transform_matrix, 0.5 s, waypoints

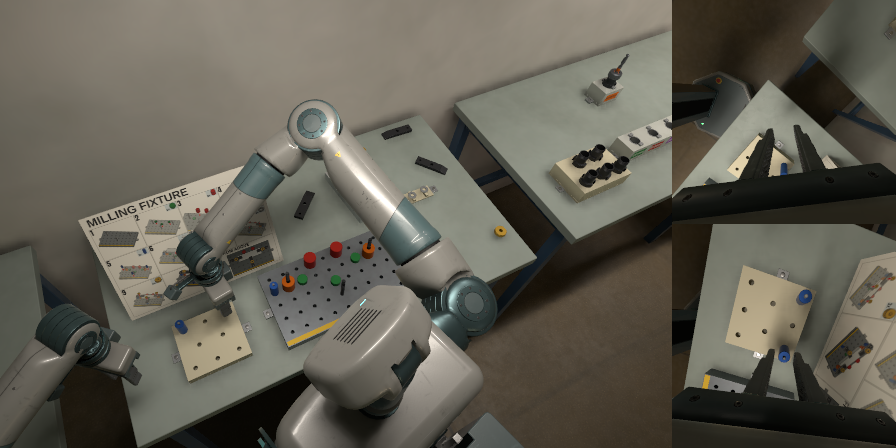R 494 50 75, 0 0 -100, 100 -9 0, 35. L 453 300 158, 0 0 -100, 82 57 0, 36. Base. Camera -5 166 1136, 39 -39 -83, -66 -75 4
right matrix: 0.091 0.996 -0.003 0.494 0.996 -0.091 -0.003 0.050 -0.003 -0.003 -1.000 0.075; gripper: 0.035
left matrix: -0.571 0.821 -0.001 0.453 0.821 0.571 0.000 0.300 0.001 -0.001 -1.000 0.158; gripper: 0.036
base: 0.000 0.000 0.000

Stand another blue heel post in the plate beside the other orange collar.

right matrix: 0.090 0.996 0.003 0.495 0.996 -0.090 0.000 0.050 0.000 0.003 -1.000 0.054; gripper: 0.034
left matrix: -0.575 0.818 0.000 0.453 0.818 0.575 0.000 0.300 0.000 0.000 -1.000 0.158
